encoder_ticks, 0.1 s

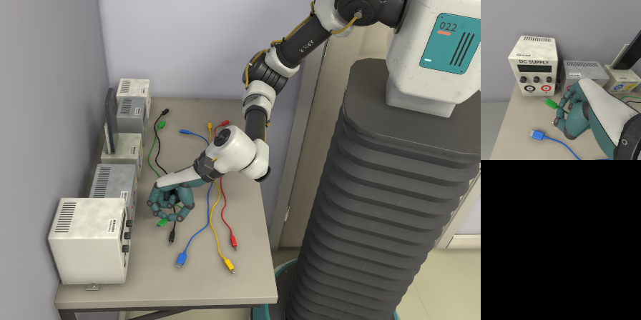R joints -23 34 112 -14 -75 123, 340 -474 73, 47 -3 -88, -6 -100 0, 0, tips 18 36 105, 19 52 107, 7 44 66, -10 42 58, -22 41 53. Torso joints 457. Base. Camera 902 -212 786, -74 -15 -65, -27 96 9
1791,2430,3317,1886,1196,3444,0,18,36,105,19,52,107,7,44,66,-10,42,58,-22,41,53,457,0,0,2048

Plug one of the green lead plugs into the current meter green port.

1785,2406,3313,1839,1196,3512,0,18,39,104,20,49,106,6,45,66,-10,42,58,-21,41,53,457,0,0,2048
